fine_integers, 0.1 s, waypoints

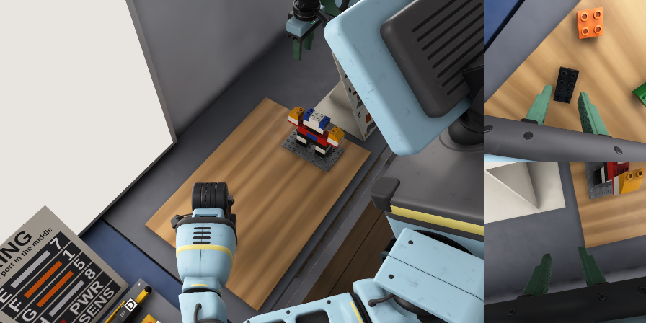R 603 -259 936, 0 0 -100, 2 100 0, 41. L 488 276 777, -1 0 -100, 56 -83 -1, 41. Base. Camera 153 535 1741, 37 -41 -83, -79 -61 -6
60317,-25905,93610,379,31391,22,4053,48813,27576,77731,-29985,-9179,116,4053,0,0,0

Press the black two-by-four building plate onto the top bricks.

60277,-25812,93708,250,31401,139,4053,48813,27576,74931,-30018,-9093,65,4053,-60,24,1
